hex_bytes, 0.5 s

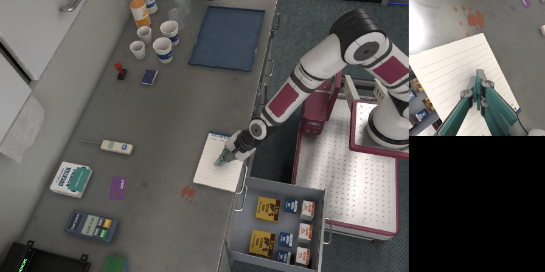R -55 1097 543, -56 83 -3, -63 -40 67, 0. Camera 2047, -9 86 51, 99 10 0

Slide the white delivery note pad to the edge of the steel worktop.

83A602726800800800FFF
